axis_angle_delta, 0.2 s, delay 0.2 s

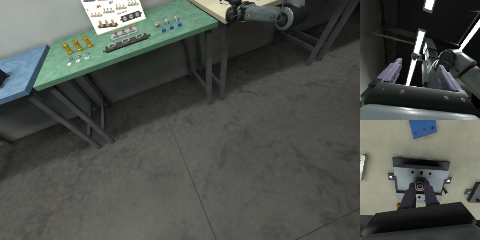R 560 -318 912, 0 0 -100, 26 -96 0, 24. L 227 291 1115, -5 -21 98, -100 8 -4, 90. Base. Camera -649 905 1301, 61 -7 -79, -33 -93 -17

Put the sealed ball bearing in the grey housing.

right position: 0.0 0.0 -0.7; rotation: -0.04 -0.09 -0.99 4.5; gripper: 0.0
base: 0.0 0.0 0.0
